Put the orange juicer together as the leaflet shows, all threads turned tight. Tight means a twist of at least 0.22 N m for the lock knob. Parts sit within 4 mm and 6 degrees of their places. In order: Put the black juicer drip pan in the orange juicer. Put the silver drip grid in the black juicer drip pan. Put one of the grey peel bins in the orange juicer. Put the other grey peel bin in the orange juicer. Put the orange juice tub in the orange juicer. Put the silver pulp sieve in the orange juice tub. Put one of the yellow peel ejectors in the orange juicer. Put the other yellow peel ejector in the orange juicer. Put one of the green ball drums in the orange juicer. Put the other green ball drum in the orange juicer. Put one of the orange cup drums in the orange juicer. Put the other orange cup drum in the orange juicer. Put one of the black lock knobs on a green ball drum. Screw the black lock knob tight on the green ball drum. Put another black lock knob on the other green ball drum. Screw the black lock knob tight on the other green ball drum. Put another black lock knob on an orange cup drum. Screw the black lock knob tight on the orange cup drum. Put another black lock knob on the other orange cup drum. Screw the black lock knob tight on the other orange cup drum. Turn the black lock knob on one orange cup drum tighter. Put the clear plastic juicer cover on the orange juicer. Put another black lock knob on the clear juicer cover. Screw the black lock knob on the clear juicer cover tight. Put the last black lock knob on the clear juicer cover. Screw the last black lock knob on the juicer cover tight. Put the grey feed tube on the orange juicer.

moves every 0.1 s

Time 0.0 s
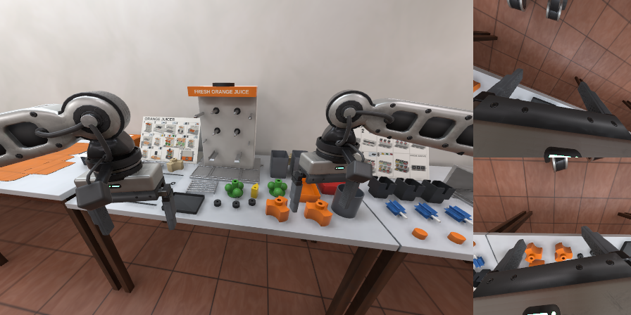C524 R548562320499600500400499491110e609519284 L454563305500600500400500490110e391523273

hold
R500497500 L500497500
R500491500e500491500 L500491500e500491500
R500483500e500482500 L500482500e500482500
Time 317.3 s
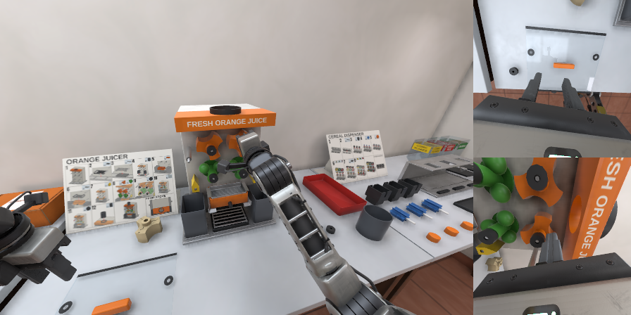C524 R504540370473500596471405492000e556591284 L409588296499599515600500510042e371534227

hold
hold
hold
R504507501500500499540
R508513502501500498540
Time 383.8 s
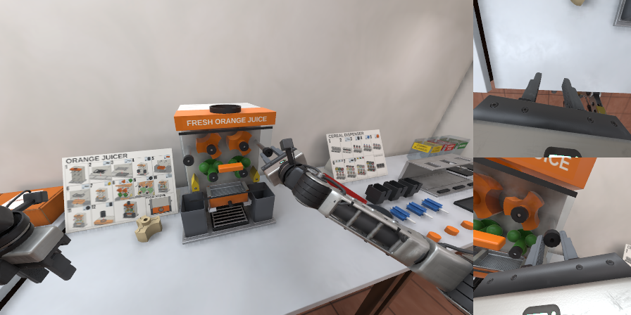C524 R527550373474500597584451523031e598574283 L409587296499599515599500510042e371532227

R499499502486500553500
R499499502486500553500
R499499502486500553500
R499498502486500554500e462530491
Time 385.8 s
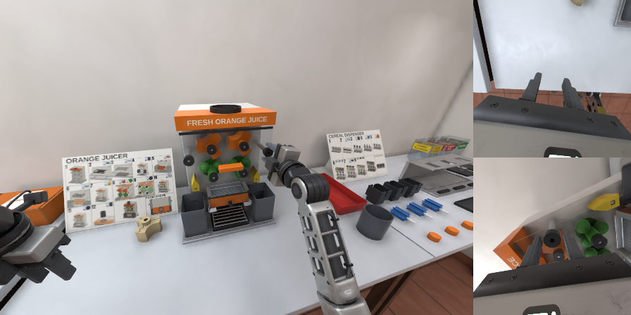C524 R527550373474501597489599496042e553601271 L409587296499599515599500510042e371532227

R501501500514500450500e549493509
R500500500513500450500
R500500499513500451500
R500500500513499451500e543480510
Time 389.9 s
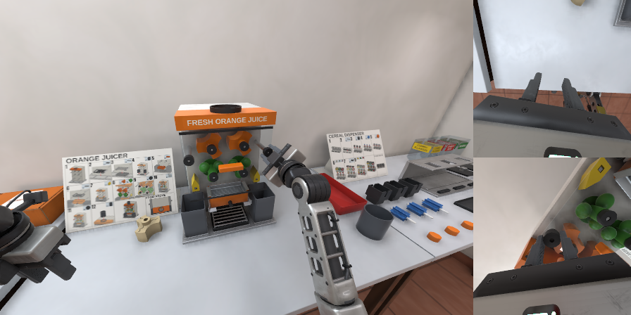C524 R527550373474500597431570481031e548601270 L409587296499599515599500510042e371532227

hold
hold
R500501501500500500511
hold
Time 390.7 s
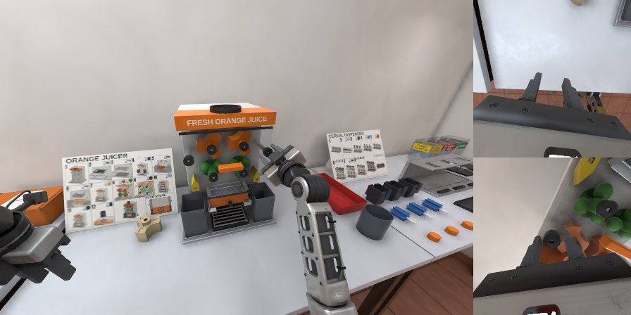C524 R527550373474500597426564480042e545601269 L409587296499599515599500510042e371532227

R500500499511500459500
R501501500513500450500e548496509
R499500500514500448500
R499500500514500448500
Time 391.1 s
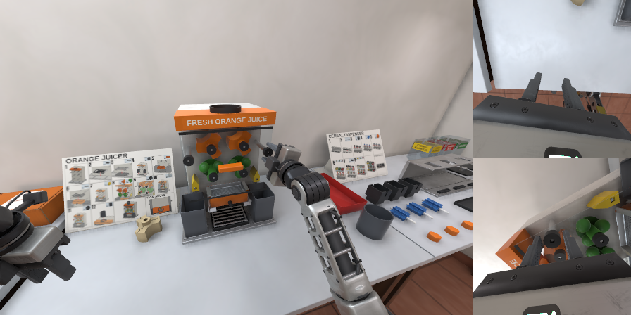C524 R527550373475500597484599495042e564599273 L409587296499599515599500510042e371532227

R500501500513500449500
R501500500513499449500e543478511
R500500500513499449500
R500500500514499449500
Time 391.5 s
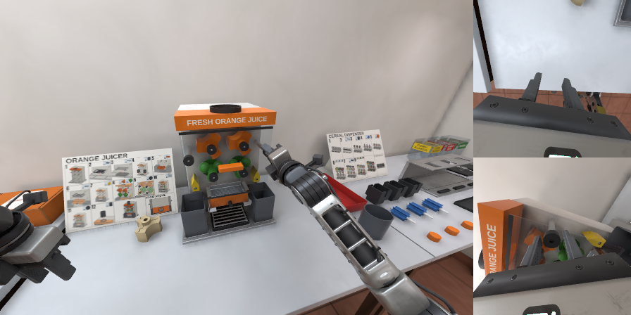C524 R527550373474501597557581515042e583590278 L409587296499599515599500510042e371532227

R500500500514500449500
R501500500513500449500
R500500500513500449500
R501500500513499449500e520470508
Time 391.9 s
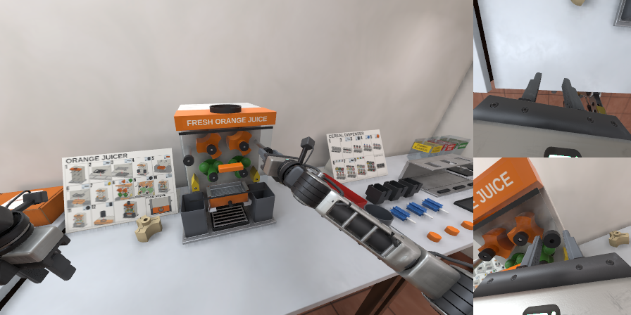C524 R527550373475500597596514525042e596576283 L409587296499599515599500510042e371532227

R501500500513499448500
R500500500514500448500
R500500500514500449500
R500500500513499449500
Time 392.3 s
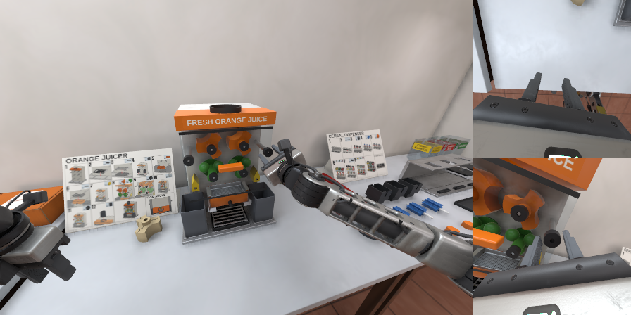C524 R527550373475500597576439520042e602564286 L409587296499599515599500510042e371532227

R500500500512499452500e510465507
R500500500507500470500
R501500500503500489500
hold
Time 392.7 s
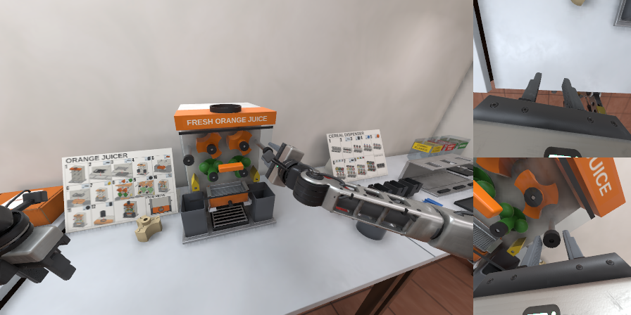C524 R527549373474500597540409511042e605554287 L409587296499599515599500510042e371532227

hold
R500500500499500501460
R500500500499500501460
R500499500500500500467
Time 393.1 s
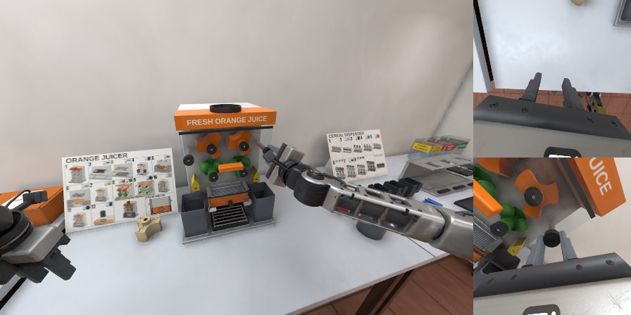C524 R527549373474501597541409512029e605554287 L409587296499599515599500510042e371532227

hold
R500500500499500504500
R499500500494500521500
R499500500489500540500
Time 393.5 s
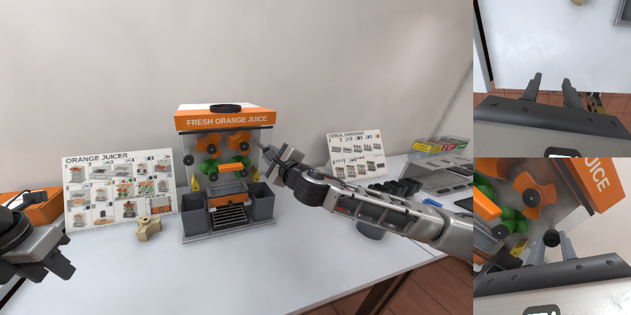C524 R527549373474501597552416515028e605556287 L409587296499599515599500510042e371532227

R499500500487501550500
R499499500487501551500
R499499500487501551500
R499499500487501551500
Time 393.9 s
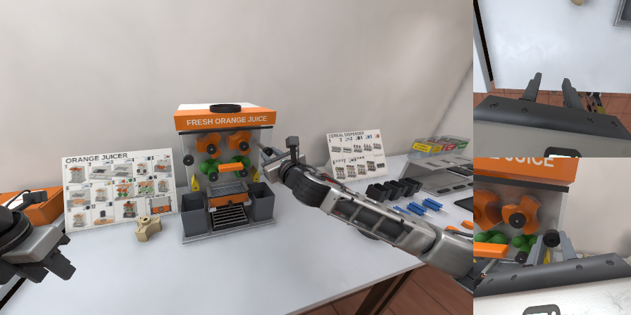C524 R527550373474501597594477526028e601566285 L409587296499599515599500510042e371532227

R499499500486501551500
R500499500486501551500
R500499500486501551500
R500499501486501551500
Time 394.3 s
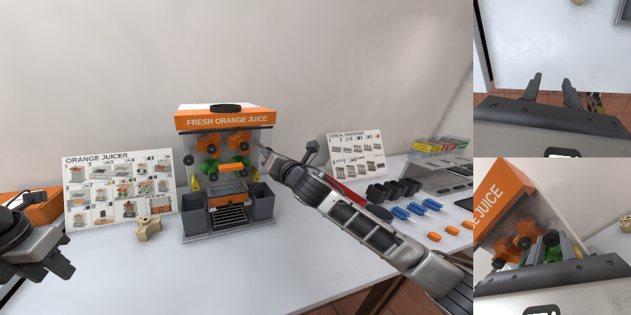C524 R527550373474501596582553522028e595578282 L409587296499599515599500510042e371532227

R500499501486501551500
R500499501486501551500
R500499501486501551500
R501500501486501551500e459526489
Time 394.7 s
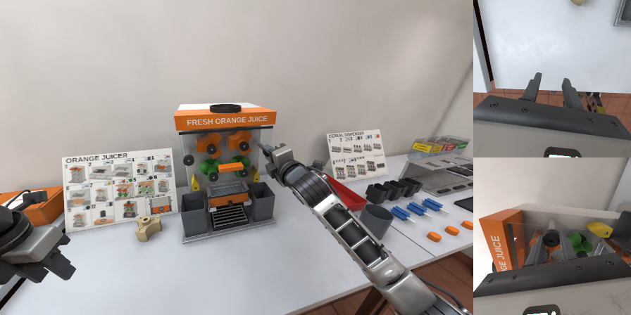C524 R526549373473500596521598506028e582590278 L409587296499599515599500510042e371532227

R501500501486501550500
R501500501486501550500
R501500501486501551500
R501500501486501551500e447511490
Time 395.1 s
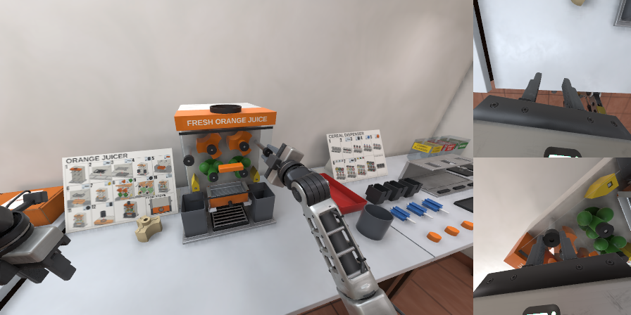C524 R527550373474500597447584486028e563599273 L409587296499599515599500510042e371532227

R501501501486500550500
R501501501487500547500
R500501501491500530500
hold
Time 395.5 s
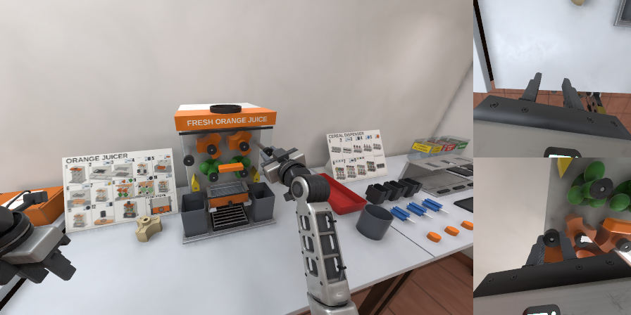C524 R527550373474500597409533476028e545601270 L409587296499599515599500510042e371532227

hold
hold
R500501501499500499513
hold
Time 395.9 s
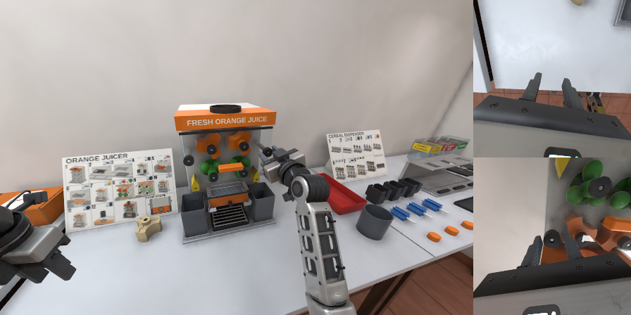C524 R527550373474501597408531475041e544600269 L409587296499599515599500510042e371532227

hold
hold
R500499499504500488500
R500500500509500467500e530501505
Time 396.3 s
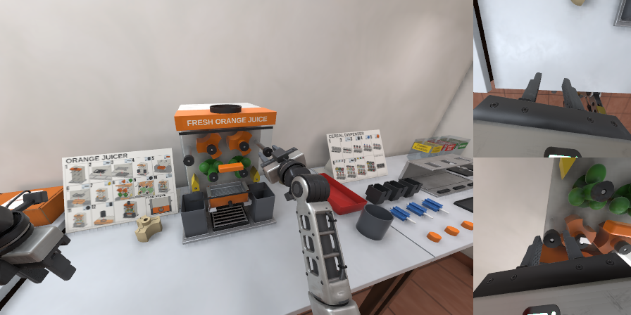C524 R527550373474500597413544477041e546601270 L409587296499599515599500510042e371532227

R500501500512500452500
R500500500514500448500
R499500499514499448500
R499500500514499448500
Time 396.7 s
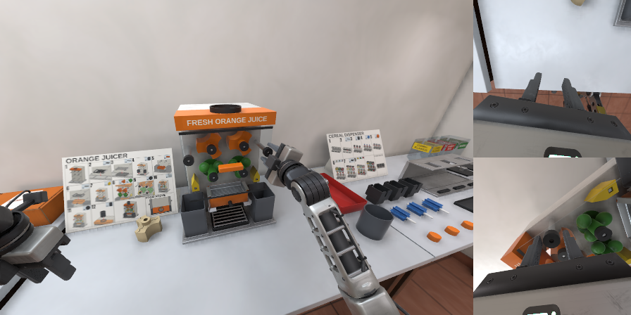C524 R527550373474501597471595492041e567598274 L409587296499599515599500510042e371532227

R500500500514500448500e544480511
R500501500514500448500
R500500500513500448500
R501500500513500448500
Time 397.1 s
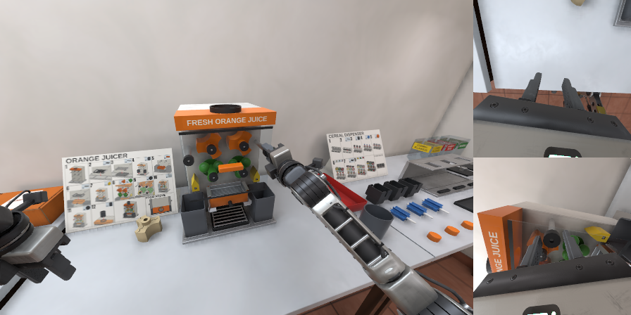C524 R527550373475501597547588512041e585588279 L409587296499599515599500510042e371532227

R501500500514499448500e530471509
R500500500514499448500
R500500500514500448500
R500500500513500448500
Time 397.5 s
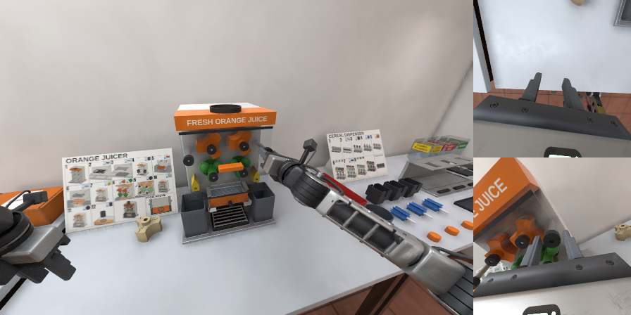C524 R527550373475500597594525524041e597575283 L409587296499599515599500510042e371532227

R500500500513500448500
R500500500513499448500
R500500500513499448500
R501500500514500447500
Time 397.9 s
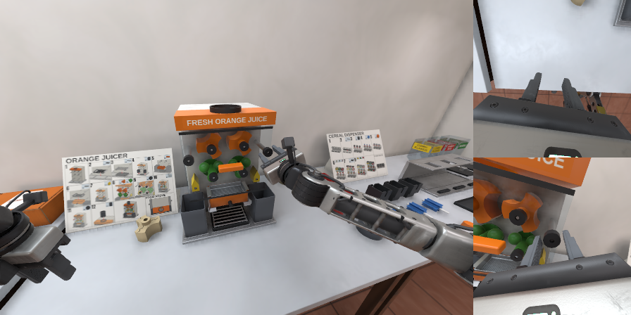C524 R527549373475501597582448522041e603562286 L409587296499599515599500510042e371532227

R500500500514500447500
R500500500513499448500
R500500500510499460500e505474504
R501500500505500480500
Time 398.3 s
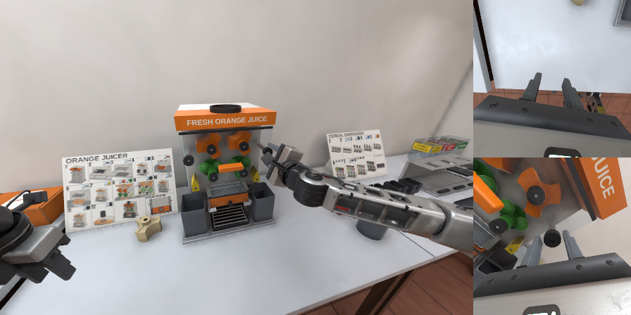C524 R527550373474500597532406509041e605551288 L409587296499599515599500510042e371532227

hold
hold
hold
R499500500500500500460
R499500500500500500460
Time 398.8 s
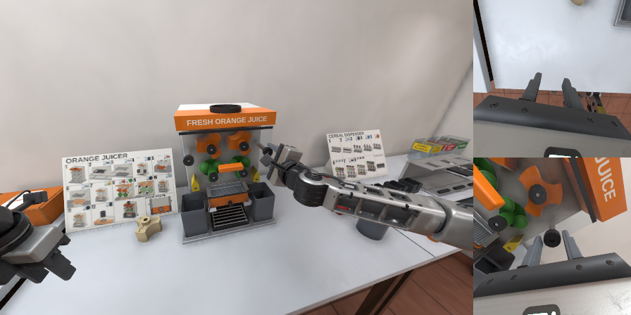C524 R527549373475501597531405509030e605550288 L409587296499599515599500510042e371532227

R500500500500500500460
hold
R500500500497500512500
R499500500492500532500
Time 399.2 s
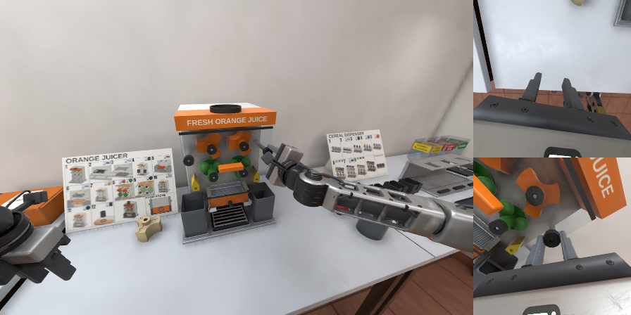C524 R527549373475501597543410512030e605551288 L409587296499599515599500510042e371532227

R499500500488500546500
R499500500487500551500
R499500500487500551500
R499499500487500551500
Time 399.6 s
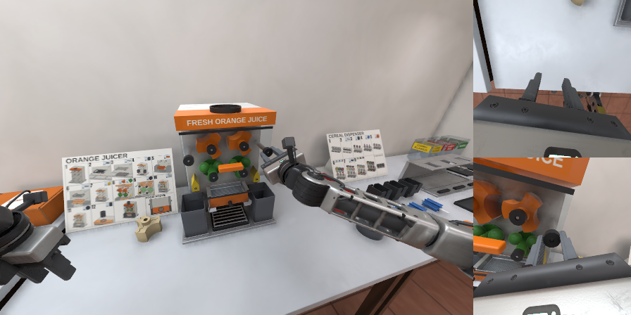C524 R527550373474501597587458524030e603560286 L409587296499599515599500510042e371532227

R499499500487501552500
R500499500487501552500
R500499500487501551500
R500499500487501551500
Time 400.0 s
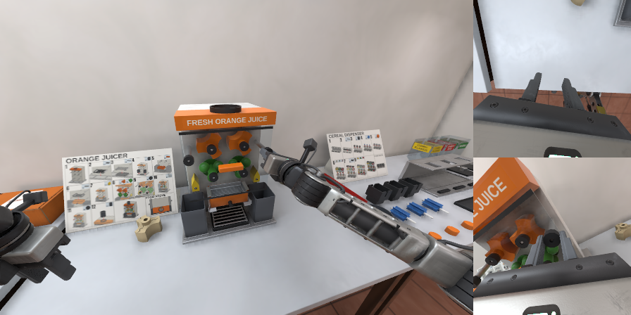C524 R526550373474501596587544523030e599571284 L409587296499599515599500510042e371532227

R500499500487501551500
R500499500487501551500
R500500500486501551500
R500500501486501551500e468531490
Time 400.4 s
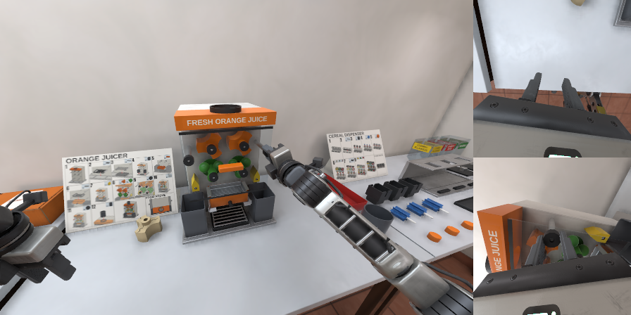C524 R526550373474500596531595508030e590583280 L409587296499599515599500510042e371532227

R500500501486501551500
R501500501486501550500
R501500501486501550500
R501501501486501551500
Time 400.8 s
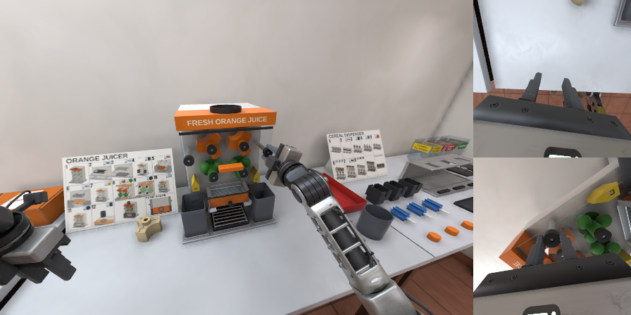C524 R527550373474500597457589488030e574595276 L409587296499599515599500510042e371532227

R501501501486501551500e451517489
R500501501486500550500
R500501501486500550500
R500501501486500551500
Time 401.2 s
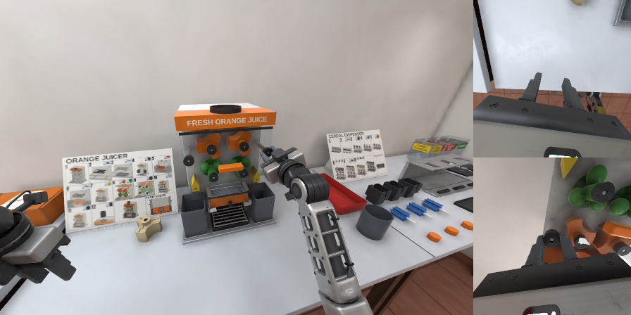C524 R527550374474500597408531475030e554600271 L409587296499599515599500510042e371532227

R500501501489500540500
R500501501494500519500
hold
hold
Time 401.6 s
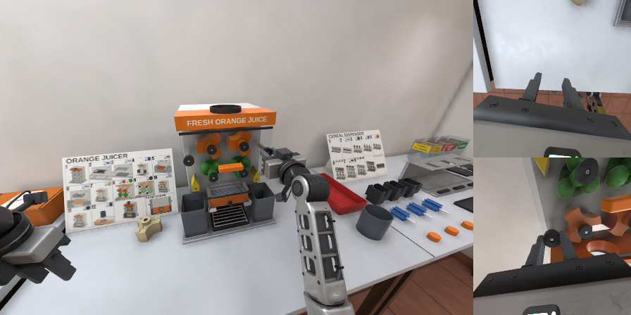C524 R527550374474500597403503474029e543600270 L409587296499599515599500510042e371532227

R500501500500500499512
hold
hold
hold
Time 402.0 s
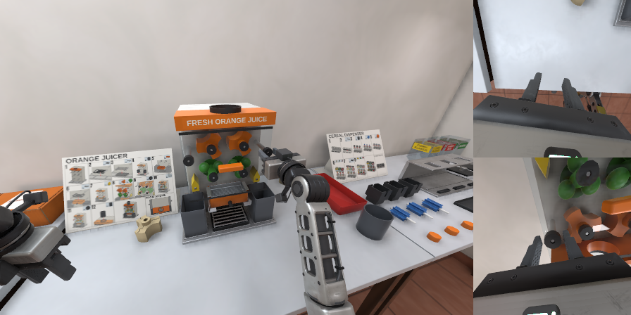C524 R527550374474501597403503474041e543600269 L409587296499599515599500510042e371532227

R499498500501500496500e500500501
R499499500506500479500e517501504
R499500500511500461500
R500501500513500452500
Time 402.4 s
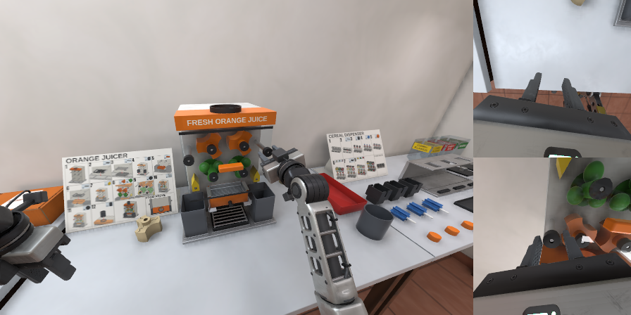C524 R527550374475500597409534476041e551601271 L409587296499599515599500510042e371532227

R500501500513500451500
R500500500513500451500
R500500500512500451500
R500500500512500451500e541481511
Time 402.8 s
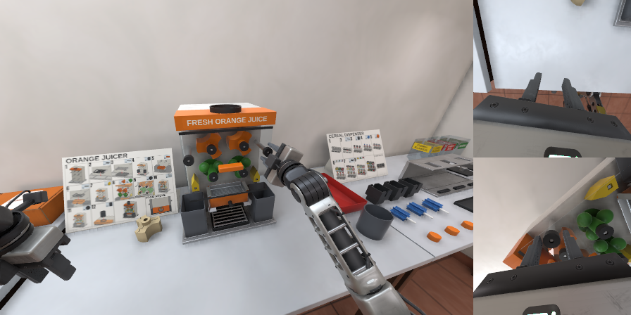C524 R527550374475501597465593490041e572596275 L409587296499599515599500510042e371532227

R500500500513499451500
R500500500513499451500
R501500500513500452500
R500500500512500452500
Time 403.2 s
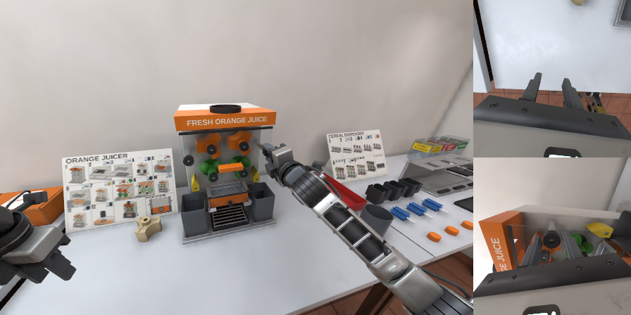C524 R527550374475500597537593509041e588586280 L409587296499599515599500510042e371532227

R500500500512500451500
R500500500513499451500
R500500500513499452500
R500500500513500452500
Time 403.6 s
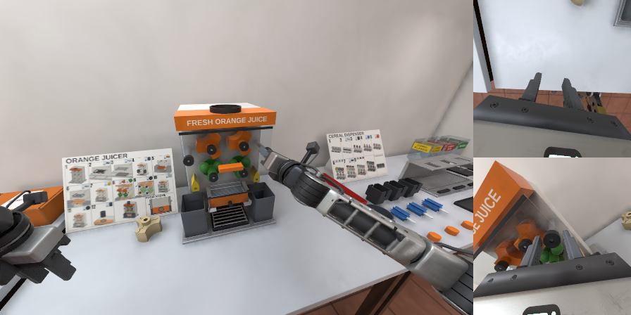C524 R527550374474500597588541523041e598573284 L409587296499599515599500510042e371532227

R500500500513500451500
R501500500512500451500
R501500500512500451500
R500500500512499451500
